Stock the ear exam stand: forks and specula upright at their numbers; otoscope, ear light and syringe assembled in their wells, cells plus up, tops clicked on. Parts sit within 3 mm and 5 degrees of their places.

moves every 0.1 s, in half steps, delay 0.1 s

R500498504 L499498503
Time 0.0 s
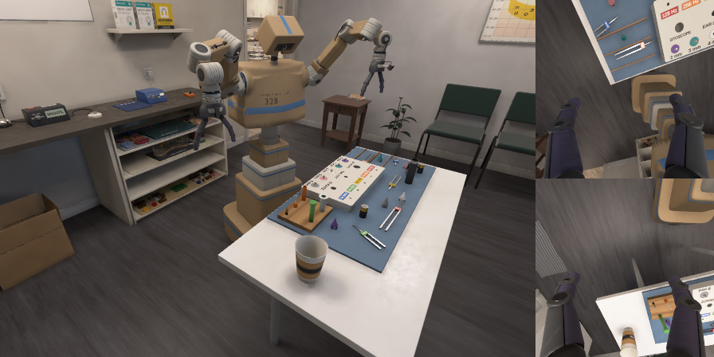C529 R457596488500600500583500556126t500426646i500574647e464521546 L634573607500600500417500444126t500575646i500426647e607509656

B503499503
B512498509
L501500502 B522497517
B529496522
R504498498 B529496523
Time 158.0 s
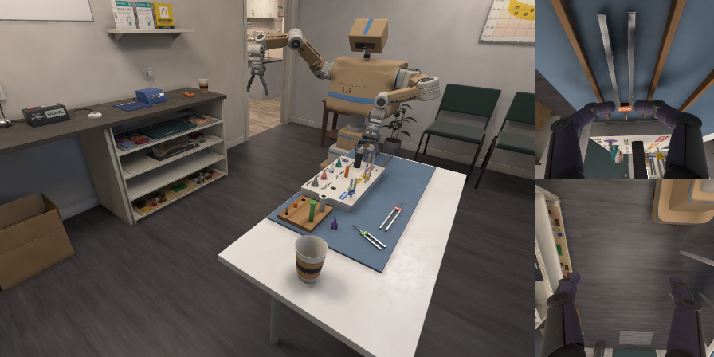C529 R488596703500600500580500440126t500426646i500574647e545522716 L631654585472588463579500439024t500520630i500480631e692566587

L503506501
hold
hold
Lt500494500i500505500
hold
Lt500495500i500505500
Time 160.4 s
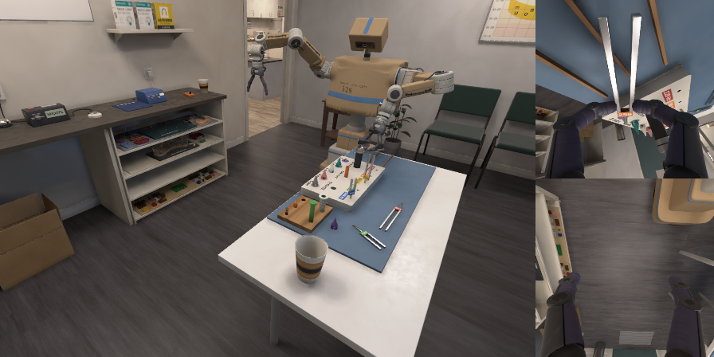C529 R488596703500600500580500440126t500426646i500574647e545521715 L631638573459584463527472408019t500518631i500482631e710557586

L511478454461570484500e550498505
L509476455459570485500e545502504
L508476453459568485500e542502506
L510480452456568484500e535500506
L510480452452568484500
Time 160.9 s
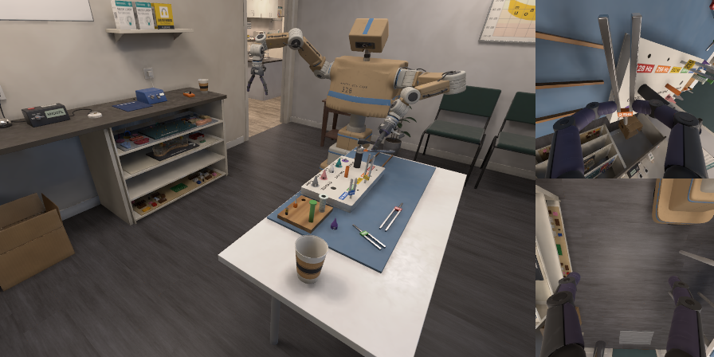C529 R488596703500600500580500440126t500426646i500574647e545522716 L633633560448577464466442426019t500518631i500482631e722557588

L508476453450566485500
L508478453448564485500
L506478454448562485500
L505478452445560484500e512512502
L501476452443558485500
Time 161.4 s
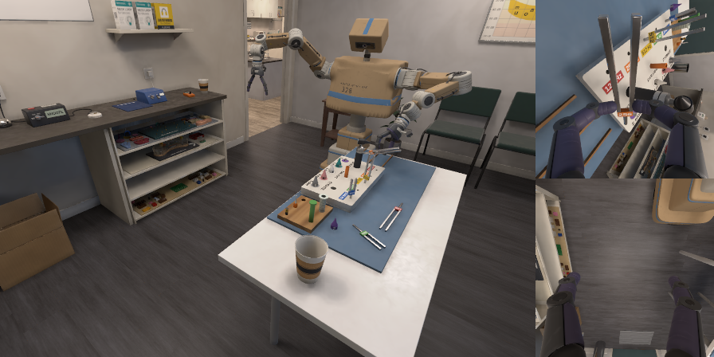C529 R488596703500600500580500440126t500426646i500574647e545521716 L634628547437569464430430487019t500518631i500482631e728558589

L499478452442556486500
L495478454439554485500e497512497
L490478456437554486500
L485478456437552486500
L478482459435548487500
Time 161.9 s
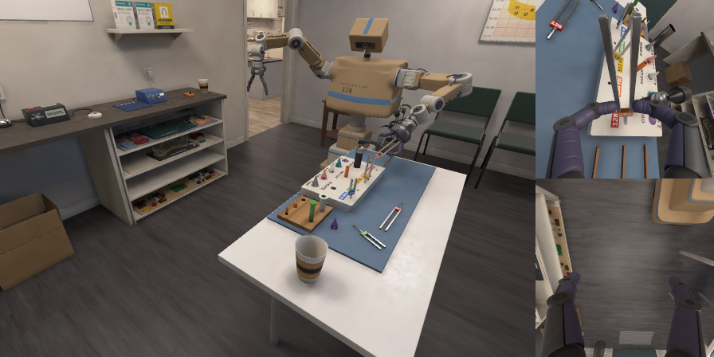C529 R488596703500600500580500440126t500426646i500574647e545521716 L632623535428559464433452556019t500518631i500482631e727560589

L473486462435546487500t500481487i500527482
L466496467443540490500
L461506469453532492500
L464512476467520495500
L471510484481508497500
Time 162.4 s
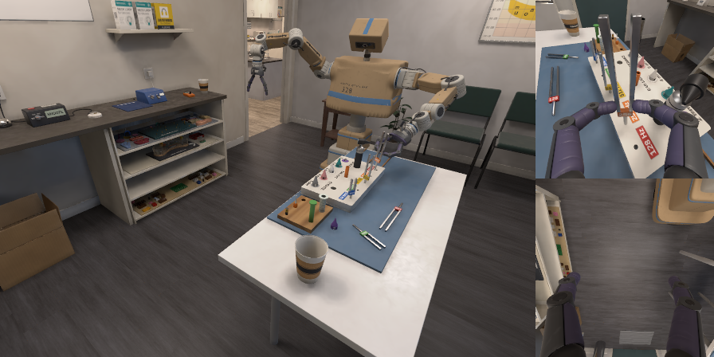C529 R488596703500600500580500440126t500426646i500574647e545521715 L623622525420549465457495590019t500518631i500482631e716564586

L484502494
L496498500498500501500
hold
hold
hold
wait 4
